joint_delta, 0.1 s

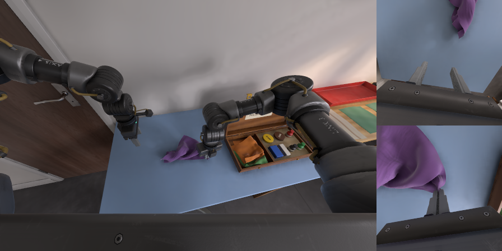R joints 84 13 -110 112 -72 -13 168, 407 -96 36, 0 1 -100, 35 -94 -1, 3. L joints 110 32 -123 123 -62 3 97, 444 232 153, 0 0 -100, -99 -17 0, 57. Torso joints 738. Base. Head 0 52. Camera 126 -2 647, 62 0 -78, 0 -100 0

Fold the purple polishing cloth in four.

R501500500499500501500499 L500502500502500499500500 B500500501 E500500
